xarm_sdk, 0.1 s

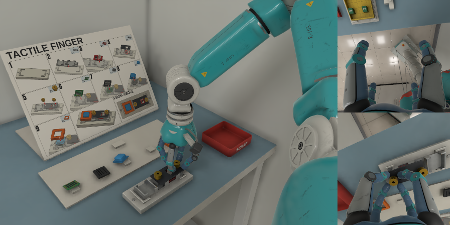R 251 -543 49, 0 0 -100, 97 -24 0, 27, tips 0 -21 124, 20 0 123, 0 20 123, -20 0 123. L 416 -50 260, 0 0 -100, 0 -100 0, 126, tips 0 73 123, 73 0 123, 0 -73 123, -73 0 123. Camera 208 36 536, 10 -85 -51, -99 -14 4
right.set_servo_cartesian([250.7, -543.4, 49.3, 179.8, -0.1, 76.0])
right.set_gripper_position(183)
right.move_thumb(0.0, -20.7, 123.5)
right.move_index(20.3, 0.0, 123.1)
right.move_middle(0.0, 19.8, 123.2)
right.move_ring(-20.0, 0.0, 123.4)
left.set_servo_cartesian([415.7, -49.5, 260.3, -179.9, 0.1, 0.0])
left.set_gripper_position(850)
left.move_thumb(0.0, 72.7, 123.1)
left.move_index(72.8, 0.0, 123.1)
left.move_middle(0.0, -72.8, 123.1)
left.move_ring(-72.8, 0.0, 123.1)

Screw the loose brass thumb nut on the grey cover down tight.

right.set_servo_cartesian([250.4, -543.5, 50.1, 179.8, -0.1, 75.9])
right.set_gripper_position(181)
right.move_thumb(0.0, -19.9, 123.6)
right.move_index(19.6, 0.0, 123.1)
right.move_middle(0.0, 19.1, 123.2)
right.move_ring(-19.4, 0.0, 123.5)
left.set_servo_cartesian([415.6, -49.5, 260.3, -180.0, 0.2, 0.0])
